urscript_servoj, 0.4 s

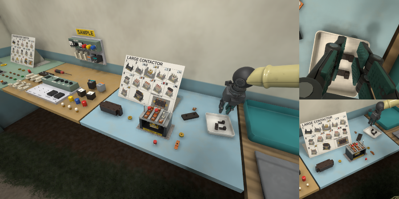R joints 129 39 44 108 -80 -55 58, 781 -205 99, 28 0 -96, 0 -100 0, 22. Torso joints 566. Base. Camera 132 24 579, 76 23 -60, 29 -96 0
servoj([2.2548, 0.6726, 0.7625, 1.8786, -1.3988, -0.9669, 1.0196])
rq_move(205)
set_torso([0.566])
set_base([0.000, 0.000, 0.0000])

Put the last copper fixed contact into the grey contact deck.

servoj([2.1472, 0.4678, 0.8424, 1.6314, -1.1520, -1.1067, 1.1465])
set_base([0.000, 0.000, -0.0010])
